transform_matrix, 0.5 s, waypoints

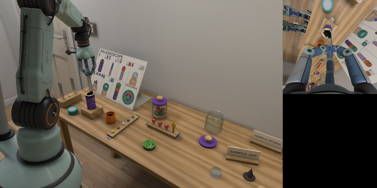R 363 200 259, 1 -2 -100, 100 2 1, 0, tips 0 -10 146, 5 3 145, -6 3 146. Base. Camera -307 -690 745, 68 54 -50, 61 -79 -2
matrix: -0.017 1.000 0.012 0.363 1.000 0.017 -0.017 0.200 -0.017 0.012 -1.000 0.259; gripper: 0.000; thumb: 0.000 -0.010 0.146; index: 0.005 0.003 0.145; middle: -0.006 0.003 0.146
base: 0.000 0.000 0.000

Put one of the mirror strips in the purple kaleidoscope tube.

matrix: -0.014 1.000 0.011 0.364 1.000 0.015 -0.019 0.200 -0.019 0.011 -1.000 0.178; gripper: 0.007; thumb: 0.000 0.004 0.138; index: -0.013 -0.007 0.132; middle: 0.013 -0.007 0.132
